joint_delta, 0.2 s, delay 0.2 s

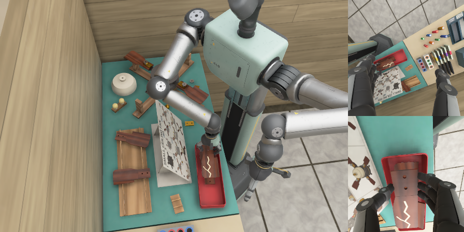R joints 76 -10 -123 104 -63 -21 65, 259 67 107, 0 0 -100, -74 67 0, 49, tips 0 -35 145, 23 32 147, 0 32 147, -23 32 147. L joints 161 60 -146 122 -84 30 -23, 407 383 499, 0 0 -100, 94 35 0, 126, tips 0 76 145, 23 -74 147, 0 -74 147, -23 -74 147. Torso joints 926. Base. Camera 915 502 1565, -38 -41 -83, -72 69 0

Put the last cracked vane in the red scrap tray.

R443510492457506461448485t500515497i500492499m500492499r500491499
